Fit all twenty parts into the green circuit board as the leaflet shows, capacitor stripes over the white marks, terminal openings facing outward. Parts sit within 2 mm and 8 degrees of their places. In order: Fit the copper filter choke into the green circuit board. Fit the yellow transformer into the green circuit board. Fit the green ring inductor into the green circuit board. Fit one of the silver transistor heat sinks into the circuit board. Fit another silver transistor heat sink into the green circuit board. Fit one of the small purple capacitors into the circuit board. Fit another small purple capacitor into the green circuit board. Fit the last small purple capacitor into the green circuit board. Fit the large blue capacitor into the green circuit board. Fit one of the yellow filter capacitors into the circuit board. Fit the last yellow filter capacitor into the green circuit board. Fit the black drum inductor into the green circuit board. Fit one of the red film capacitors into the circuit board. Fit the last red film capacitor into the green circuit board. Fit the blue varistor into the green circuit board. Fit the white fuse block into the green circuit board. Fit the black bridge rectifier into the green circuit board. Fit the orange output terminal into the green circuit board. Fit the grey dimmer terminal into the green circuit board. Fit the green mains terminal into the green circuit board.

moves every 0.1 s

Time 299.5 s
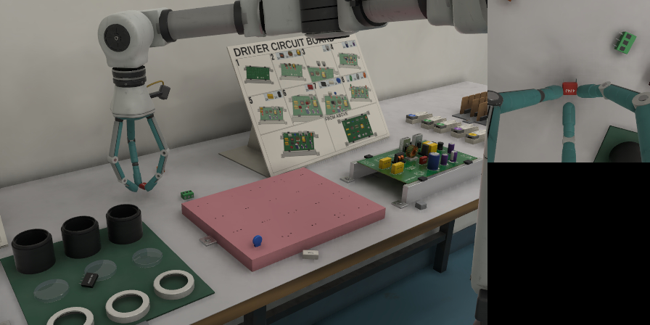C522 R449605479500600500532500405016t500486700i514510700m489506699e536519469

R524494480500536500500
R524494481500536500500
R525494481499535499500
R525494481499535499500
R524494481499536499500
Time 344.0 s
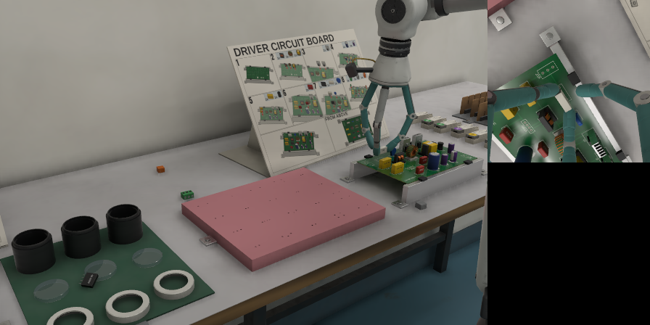C522 R572597509497600507544495590025t500480699i514508699m483511699e647507456

R501505499500500503500t500505499i497498499m504494499
R501505499
hold
R500500499500500501500
hold
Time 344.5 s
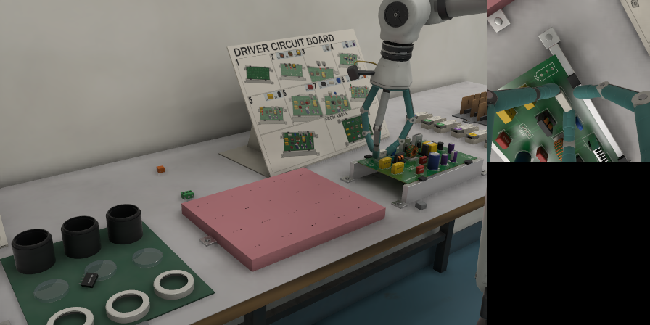C522 R572599509495600507544496590022t500481699i512507698m483510700e648507455

hold
hold
R499500498501499499500
R499502497502498498500
R499502497502498498500
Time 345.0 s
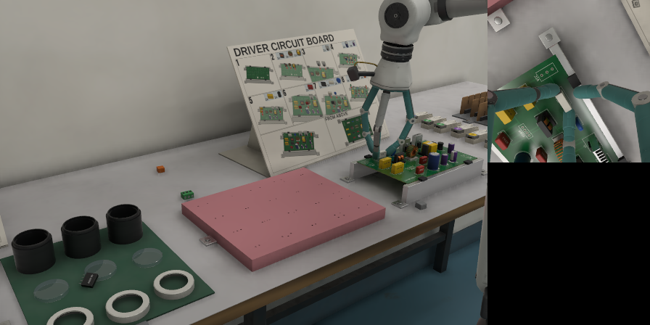C522 R571599509495600507543496590022t500481699i512507698m483510700e648507455

hold
R500499499
hold
hold
hold
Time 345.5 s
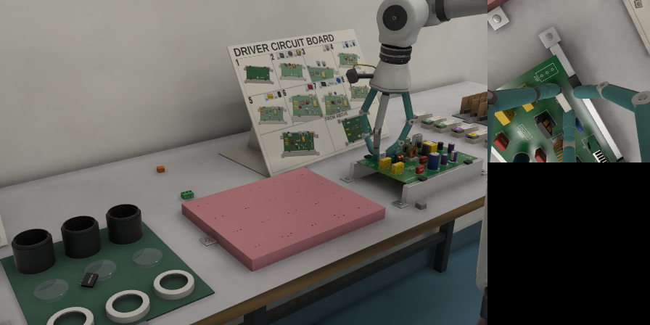C522 R571600509496600508542494591022t500481699i512507698m483510700e648507456

Rt500503499m503495498
R500499499t500501500m501498500
Rt500499500m499500500
Rt500499500i501501500m499501500
Rt500498500i502501500m498501500
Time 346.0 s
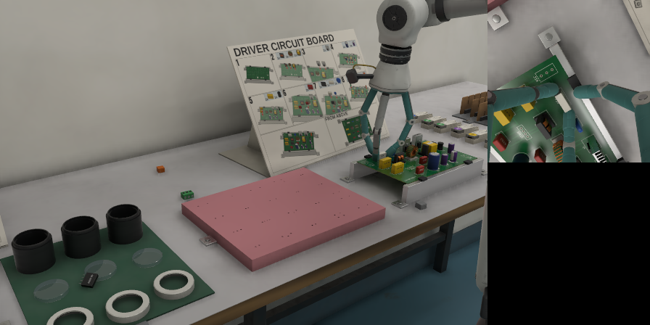C522 R571600509496600508542494591025t500479699i512507698m482511700e648507456

Rt500497500i503502500m498501500
Rt500495500i507504501m496502500
Rt500497500i507504501
Ri506504501
hold
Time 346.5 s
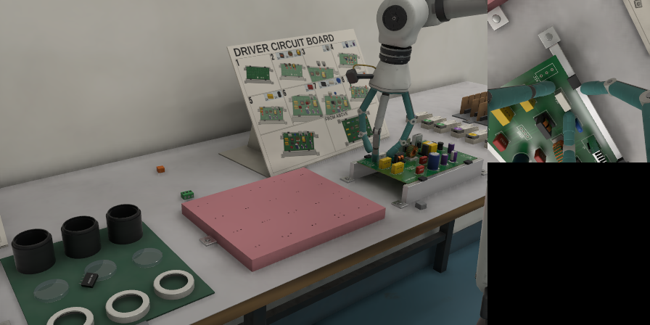C522 R571600509496600508542494591037t500475700i520512699m478513700e648507456

Ri502501501m500499500
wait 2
R500490499
R499482498
R496477496
R492479492500502500500t500503500i497498500m504498500
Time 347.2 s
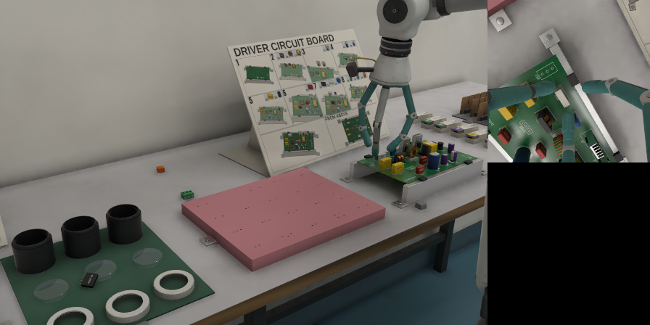C522 R571596509496600508542494591038t500475700i522512700m478513700e648506455

R483486485500504500500t500505500i495497500m505497500
R473493478499507500500t500505500
R464499472499509500500t500510497i487493496m513493495e483502516
R459501468499510500500t500501500i499500500m501500500
R456502465499510500500
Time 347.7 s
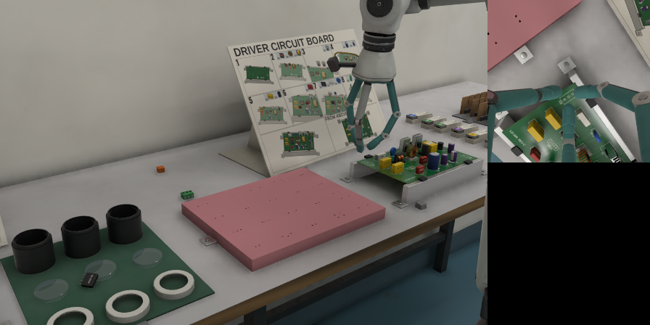C522 R559593500497600508551495586015t500485698i511506698m489507697e643506460

R456502464499511501500m494503502
R455502464498511501500
R456503464498511501500
R455502464499511501500
R456502464499511501500
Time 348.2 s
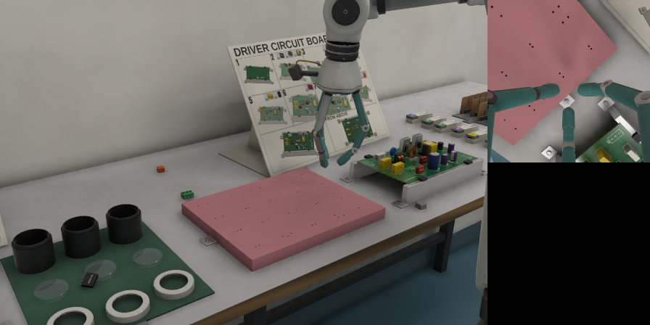C522 R542594487497600506563497577026t500481699i516510700m483510699e629505470

R456502464499511500500
R456503464499511500500
R455503464499511500500
R455502464499511501500e451498516
R455502464499511501500
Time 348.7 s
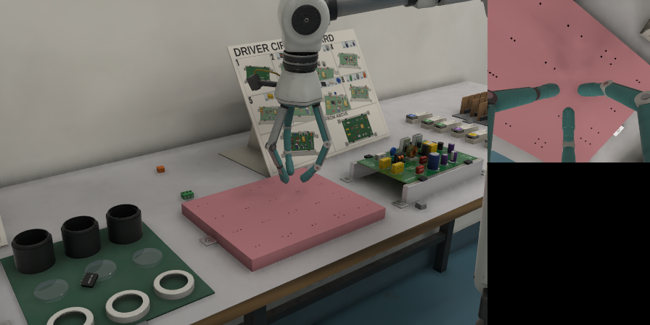C522 R522596471498600506575498566026t500481699i516510700m483510699e608506479

R456502464499511501500
R456502464498511501500
R456502464499511501500
R455502464499511500500
R455503463499511500500e445501501
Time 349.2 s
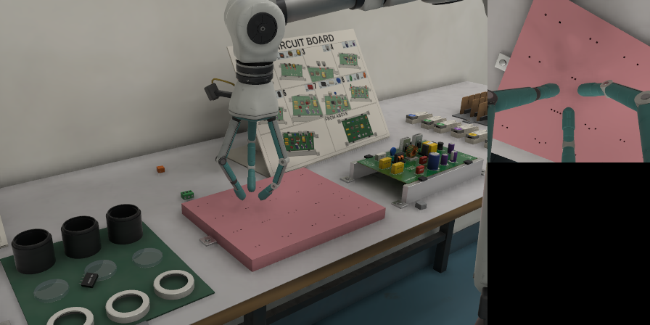C522 R503597456498600504585499552026t500481699i516510700m483510699e583506482

R455502464499511500500
R455502464499511501500
R456502464499511501500
R456503464499511501500
R455502464499511500500
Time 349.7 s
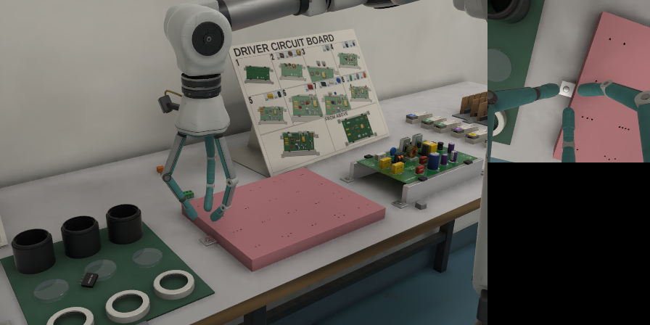C522 R481599439499600503593500536026t500481699i516510700m483510699e558508479

R455502464499511500500
R455502463499511500500e449504480
R455503464499511501500
R455502464499511501500
R455502464499511501500
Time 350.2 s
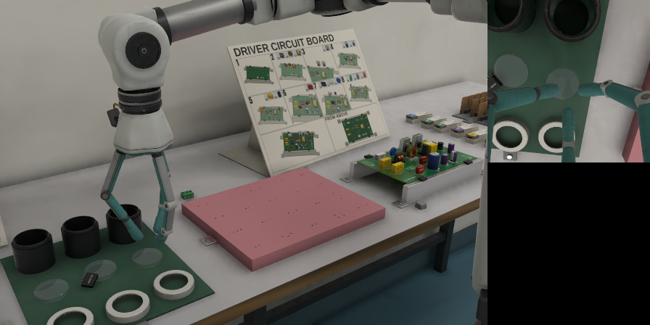C522 R463601425500600501598500521026t500481699i516510700m483510699e535510470

R455502464499511500500
R456502465500511500500
R464502470500509500500
R473501477500507501500
R485500487
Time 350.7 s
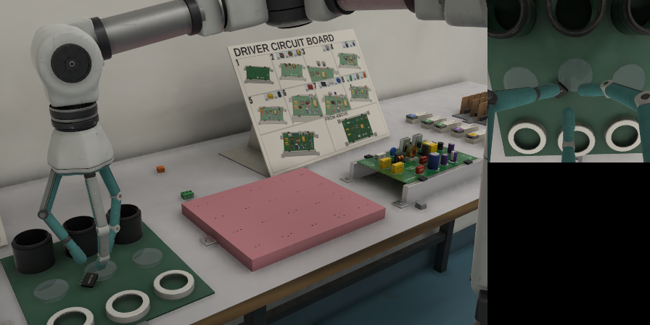C522 R445602411501600500600499506026t500481699i516510700m483510699e517513457

hold
hold
hold
hold
hold
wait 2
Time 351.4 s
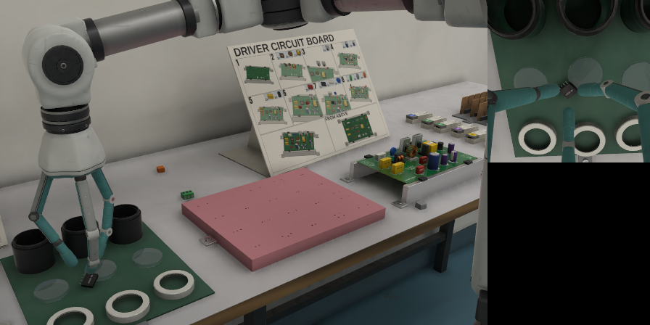C522 R442602409500600500600500504026t500481699i516510700m483510699e516513456

hold
R501504497t500505500i495497500m504498500
R501508494
R501508494t500505500m504498500
R500505496t500505500i495497500m504498500
R500506498t500505500i495497500m504498500
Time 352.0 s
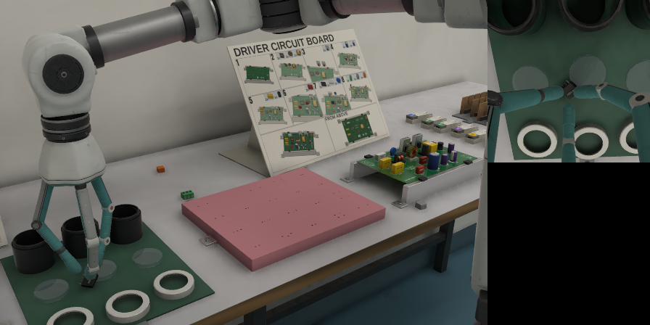C522 R442605408500600500600500504015t500486699i511507700m487507699e516514456

R500508498t500505500m504498500
R500507497t500505500i495497500m504498500
R500504495t500505500i495497500m504498500
R499502493t500505500m504498500
R499502492t500505500m504497500
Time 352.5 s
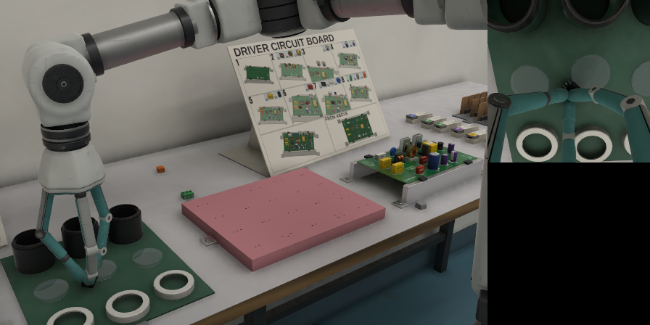C522 R442607407500600500600500504000t500494700i504503700m493504700e515516455

R498503492m505497500
R499503492t500505498i495496498m505497498
R499502491t500507497i492495497m507496497
R498502489i493495497
R498501488i493495497
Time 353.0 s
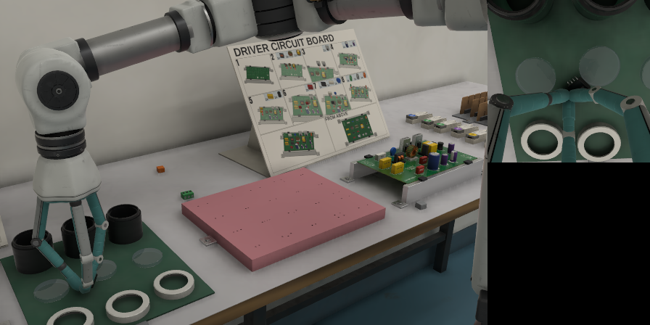C522 R442609404500600500600500504000t500495700i504503700m494503700e513517453

R498499488
R499499492
R499498495t500506498i493495497
R500493498t500501498i498498498m502499498
R500487498t500491499i507503499m495503499
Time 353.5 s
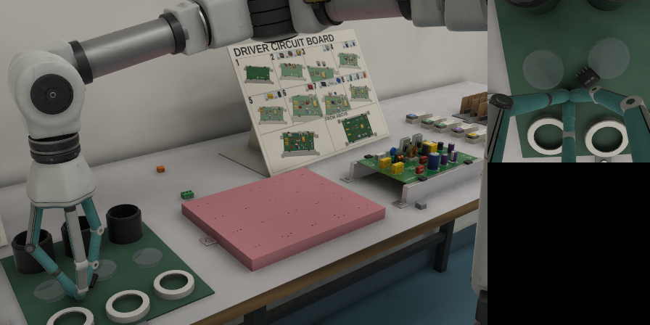C522 R441609401500600500600500504000t500495700i504503700m494504700e511517451

R501483499t500486500i512507500m490506500
R501483499t500487500i512507500m490506500
R501487499t500493500
Ri502501500
hold
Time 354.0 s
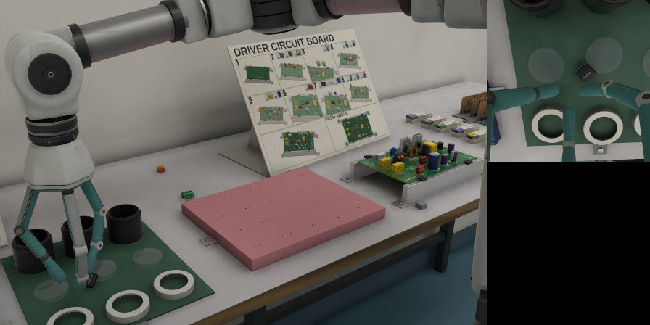C522 R441603400500600500600500504026t500480699i517510699m484510699e512514452

R500499499
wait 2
R501500500500506500500t500498500i503501500m498501500
R501501501500513500500
R502502503500520500500i502501500
R502503505500525500500e503500503
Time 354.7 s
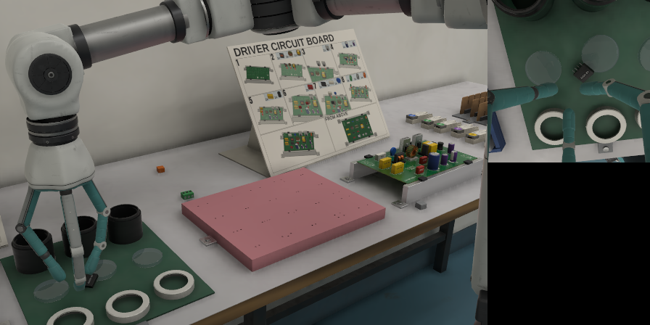C522 R441603401500600500600500495030t500478699i519511700m482511699e512514452

R502504506500528500500
R502504506500530500500
R502504506500530500500
R502504506500529500500
R502505505500526500500
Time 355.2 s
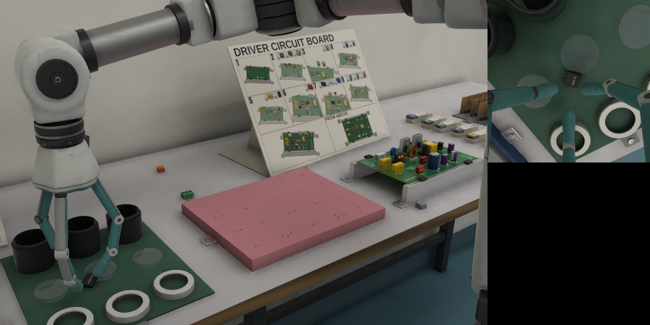C522 R442606404500600500587500450031t500478699i519511700m482511699e514515454

R501506504500522500500
R501509503500514500500
R501510501t500502500i497498500m502499500
R501508500t500504500i496497500m504498500
Ri496497500
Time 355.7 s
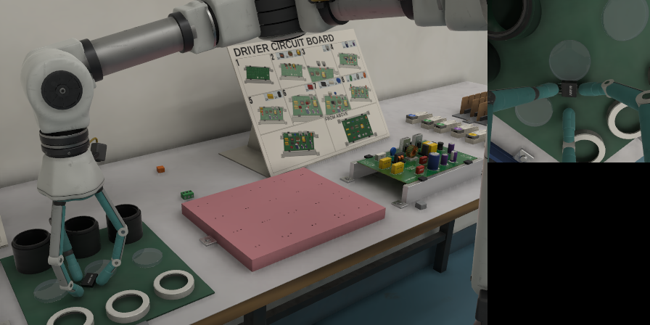C522 R442610406500600500575500433026t500480699i517510700m483510699e515517454

R500501498t500504500i495497500m504498500
Rt500501500i498499499m501499500
Ri497498499m501499500
hold
hold
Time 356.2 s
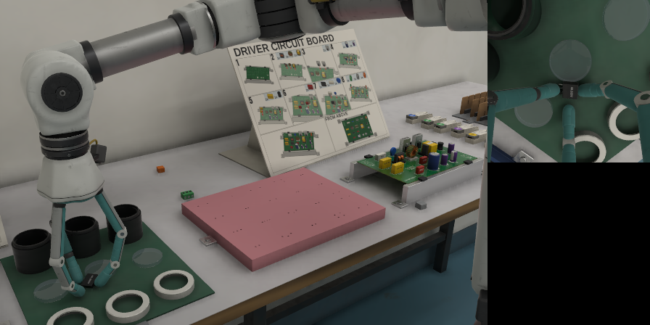C522 R442610406500600500575500433023t500481700i515510699m486508699e514517454

R500493499t500502499
R501487499
R502482500
R506483503500501500500t500501500i498499499m501499499
R515487510498502501500
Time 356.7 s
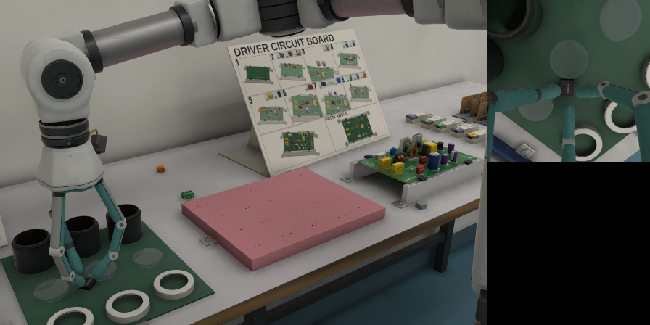C522 R442605406500600500575500433019t500483699i513508699m487508699e515515455

R525492517496504502500t500503501i499499501m501499501
R533495524495505503500m501500501
R537496527494505503500t500501500i499499500m501499500
R538496528494505503500t500501500i499500500m501500500
R538497528494505502500i500501500
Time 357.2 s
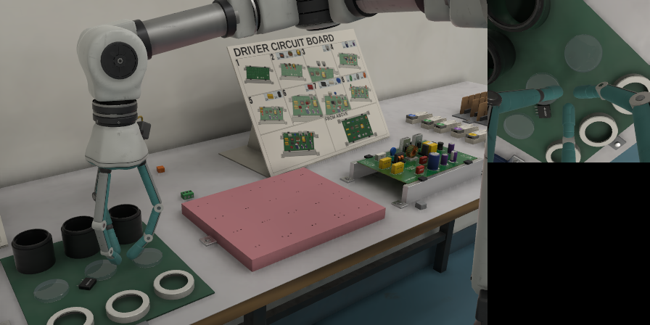C522 R455603416495600493570498429014t500485699i511506699m488506699e533515468

R527498519495504501500i501501500
hold
hold
hold
R500493498t500499500i501500500m498501500
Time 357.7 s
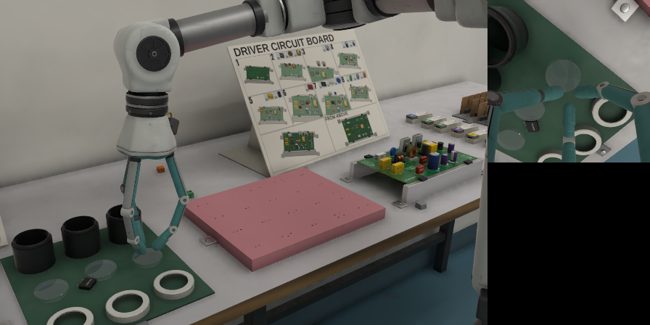C522 R462603421494599488568495426015t500486699i512507699m488507700e542515473

R501487499t500493500i506503500m494503500
R501482499
R501482499
R500487498
R500492498
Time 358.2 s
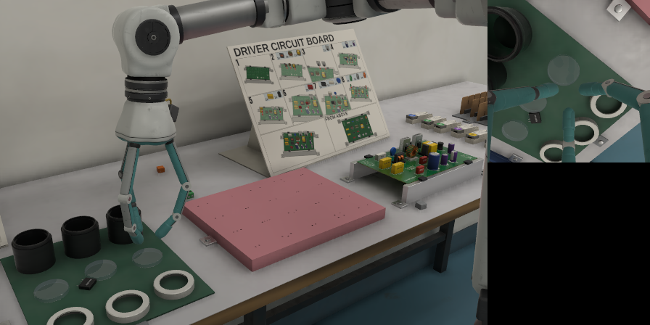C522 R462597421494599488567495426028t500479699i518510699m483510700e542513473

hold
hold
hold
R500496499
R498493497t500502500i499499500m501500500
R492495493501502499500t500505499i495497499m506497498
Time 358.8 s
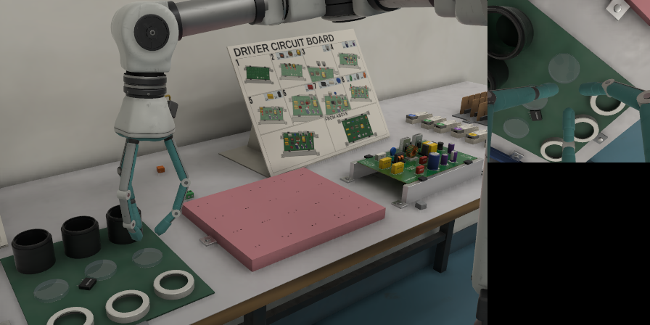C522 R462596421494599488568495426028t500479699i518510699m483510700e542512473

R484501488503504498500t500501500i499499500m501500500
R474509482504507497500
R467514476506508497500i502501501
R463517473506510497500
R464517472506509497500
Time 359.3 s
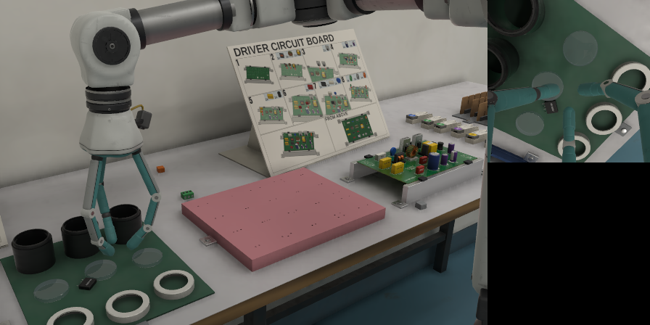C522 R451599414498600495560497420026t500481699i517509700m484510699e527514465

R470514477505508497500
R478510483504506498500
R488504491
R495501496
hold
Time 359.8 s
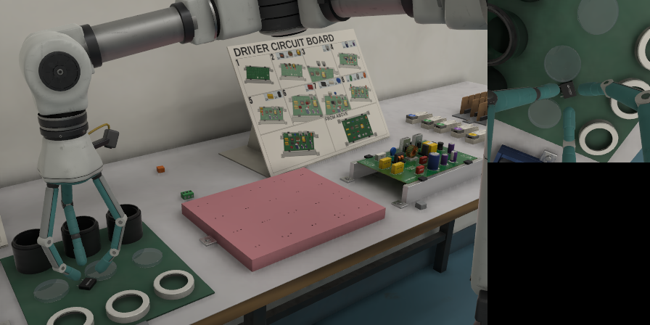C522 R442604408501600500553499415026t500481699i517510700m484510699e515515455

hold
hold
R501504499t500505500i495497500m504497500
R501508499
Rt500505500i495497500m504497500
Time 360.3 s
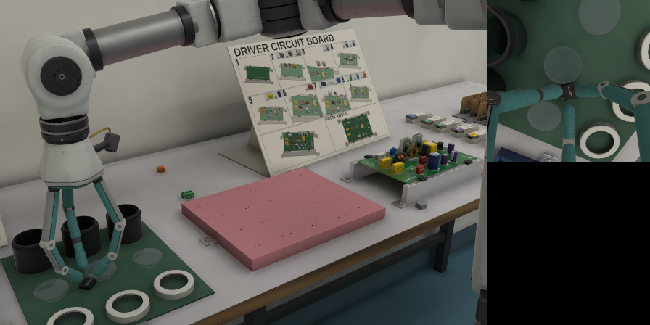C522 R442606408500600500553500415017t500485699i513507700m487507700e516516455

R500504498t500505500i495497500m504497500
R500505498t500505500i495498500m504498500
R500508497t500505500i495497500m505498500
R500507495t500505500i495497500m505498500
R499503491t500505500i495497500m504497500
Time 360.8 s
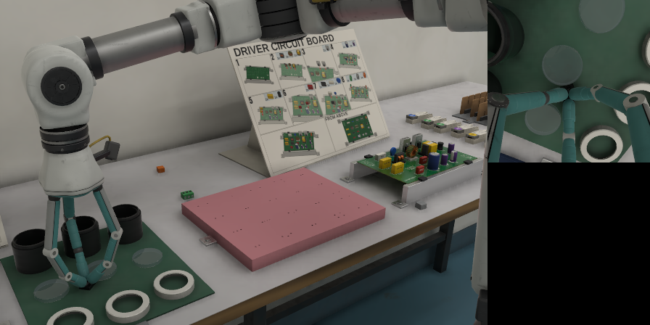C522 R442608407500600500553500415001t500493699i506503699m494504699e515518455

R498501487t500505500i496498500m504497500
R498501484t500507497i491495496m509495496
R498502483t500525488i470483483m530483483
R498502484t500539478i452473466m547473467
R499501489t500543475i448470460m552470461
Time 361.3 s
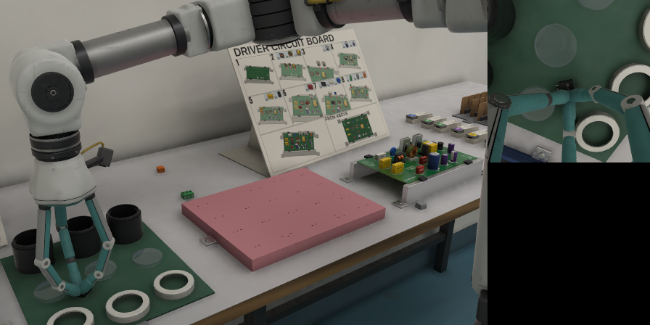C522 R441609401500600500553500415000t500497698i503502699m497503698e512518451

R500500494i449470461m550470462
R500495498t500528485i462477475m537477475
R501489498t500503497i489494493m509492493
R500483498t500485502i510506500m488504500
R501482499t500484503i512508501m486507502
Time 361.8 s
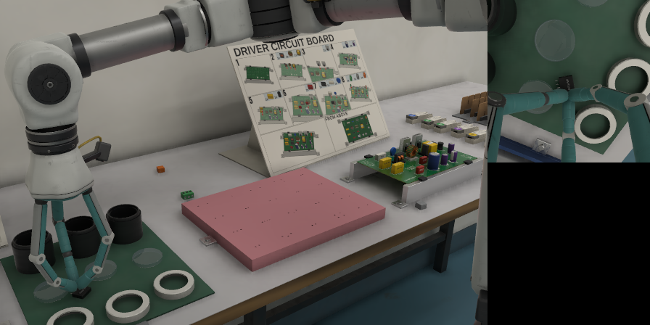C522 R440605400500600500553500415005t500490698i507504698m493504697e512517451

R501487499
Rt500495501m494504501
Ri502501500
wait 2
R500499499
R501500499501503500500t500495500i504502500m496502500
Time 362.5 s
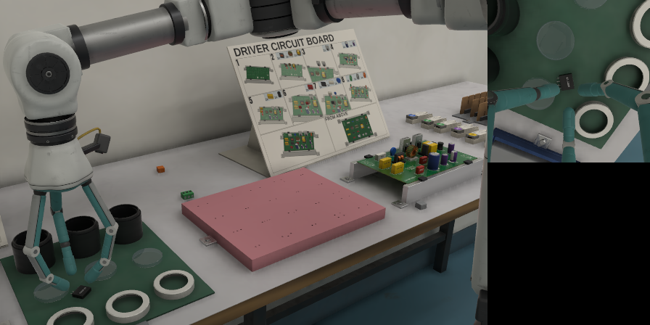C522 R441603400500600500553500415026t500481700i517510699m483510699e512516452

R503502500501508500500
R506504501501514500500
R508507502500520500500e506502506
R509509502500522500500
R508511502500520500500
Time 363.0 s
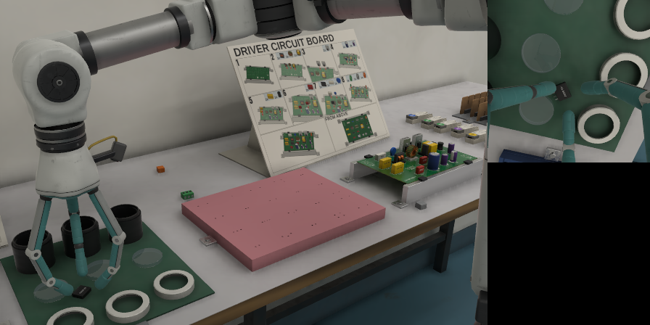C522 R443606401500600500531500405035t500476700i520512699m480512699e513516453

R505511501500514500500
R503512500
R501509499500503500500t500505500i496497500m504498500
R501505499
Rt500505500i496498500
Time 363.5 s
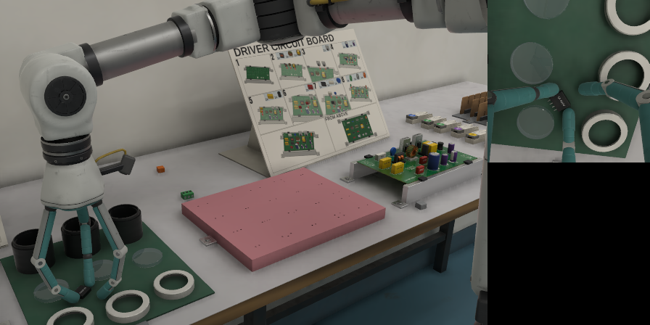C522 R444610402500600500522500402027t500480700i517509699m483510699e514518453

Rt500505500i496498500m504498500
Rt500502499i497499499m502499499
Rt500502499
Rt500502499i498499499m503498499
Ri499499500
hold
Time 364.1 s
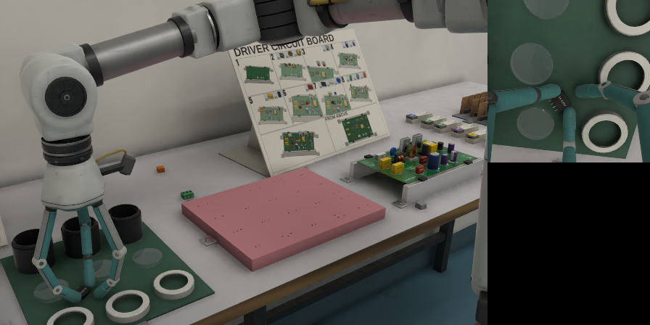C522 R444610402500600500522500402022t500482699i513508698m484510699e514518453

hold
R500493499
R501486499
R502477500m501497500
R505473503500498500500
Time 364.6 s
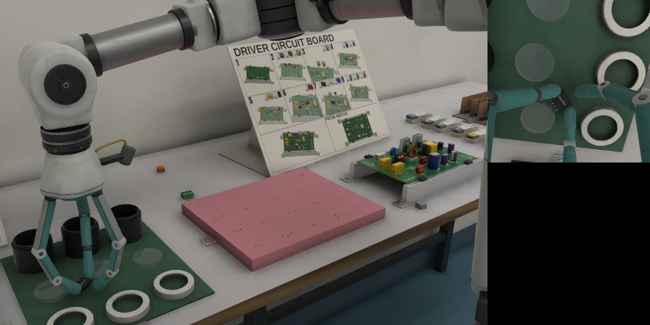C522 R444606402500600500522500402021t500482699i513507699m485510699e514517454

R511478512500494500500
R520487523500489500500
R532494537500483500500
R542497548500478500500
R548497555501475500500
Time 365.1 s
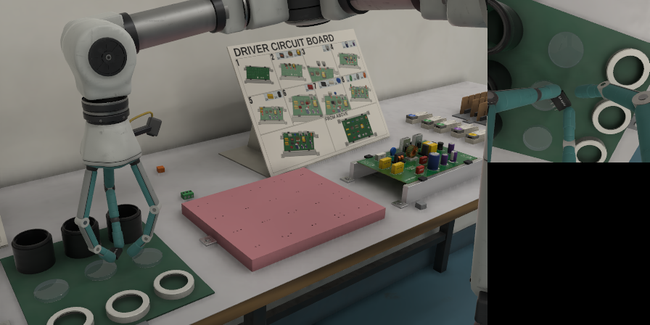C522 R454601414500600500539500408021t500482699i513507699m484510700e526513464

R550498557501473499500e561492535
R550498557501473499500e563492531
R549498557500473499500e565492527
R550498557500473499500
R549497558500473499500
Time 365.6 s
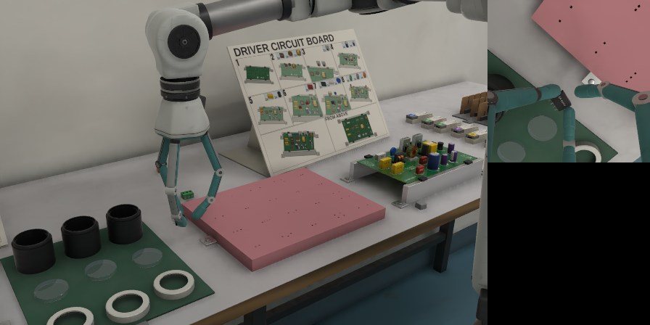C522 R478600442500600500575501434021t500482699i513507699m484510700e554510478

R549497558501473499500
R549498558501472499500
R549498557501472499500
R549498557501472499500
R549497557501473499500m503497499
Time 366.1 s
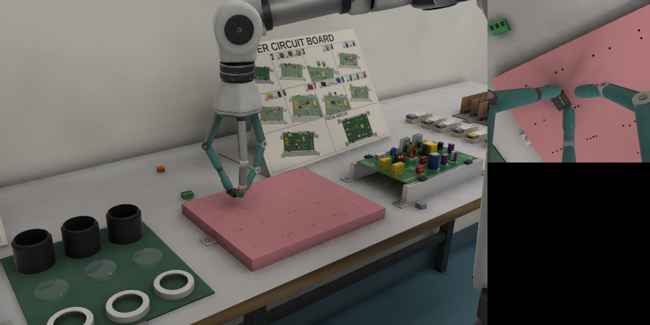C522 R499600468500600501595500470021t500482699i513507699m484510700e582508482

R549497557501473499500
R549497557501473499500
R548498557501473499500
R548497557501473499500
R547497556501473499500
